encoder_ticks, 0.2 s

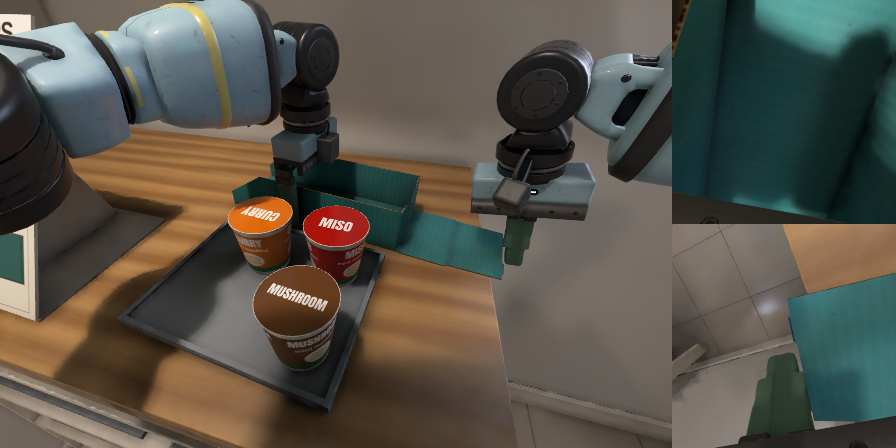R joints 145 35 -99 92 103 -103 -102, 543 -219 887, -8 -19 -98, 36 91 -20, 0. L joints 147 4 -112 49 118 -89 -71, 657 66 892, 0 0 -100, 93 -37 0, 108. Torso joints 248. Base. Head 3 38. Camera 246 4 1160, 79 4 -61, 5 -100 0
3702,2446,925,3097,3222,874,885,0,3719,2092,777,2600,3396,1034,1235,108,248,0,0,2048,2080,2481

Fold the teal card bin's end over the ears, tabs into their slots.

3699,2435,927,3085,3222,874,884,0,3712,2095,774,2606,3392,1044,1236,98,248,0,0,2048,2080,2481
